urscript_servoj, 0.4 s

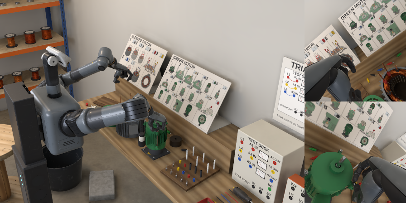R joints 113 77 -120 137 56 -66 110, 522 -170 184, -1 -1 -100, 95 -32 -1, 0, tips 13 36 108, 25 54 109, 6 44 68, -13 41 60. L joints 34 62 -12 128 53 -100 52, 546 260 289, 0 0 -100, -99 -11 0, 28, tips 17 -16 108, 27 -78 109, 6 -44 75, -13 -40 66. Torso joints 610. Base. Camera -403 -1595 1292, 46 74 -48, 85 -53 0
servoj([1.9766, 1.3399, -2.0984, 2.3847, 0.9732, -1.1490, 1.9214]) # right
rq_move(255) # right
set_thumb([0.013, 0.036, 0.108]) # right
set_index([0.025, 0.054, 0.109]) # right
set_middle([0.006, 0.044, 0.068]) # right
set_ring([-0.013, 0.041, 0.060]) # right
servoj([0.5998, 1.0749, -0.2153, 2.2289, 0.9227, -1.7521, 0.9073]) # left
rq_move(180) # left
set_thumb([0.017, -0.016, 0.108]) # left
set_index([0.027, -0.078, 0.109]) # left
set_middle([0.006, -0.044, 0.075]) # left
set_ring([-0.013, -0.040, 0.066]) # left
set_torso([0.610])
set_base([0.000, 0.000, 0.0000])

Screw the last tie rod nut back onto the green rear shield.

servoj([1.9795, 1.0490, -1.9668, 2.1847, 1.4625, -1.5644, 2.5838]) # right
set_thumb([0.022, 0.058, 0.094]) # right
set_index([0.024, 0.035, 0.094]) # right
set_middle([0.006, 0.044, 0.065]) # right
set_ring([-0.013, 0.041, 0.058]) # right
servoj([0.6010, 1.0751, -0.2144, 2.2345, 0.9237, -1.7562, 0.9112]) # left
rq_move(179) # left
set_middle([0.006, -0.044, 0.074]) # left
set_ring([-0.013, -0.041, 0.066]) # left
set_base([0.000, 0.000, 0.0006])
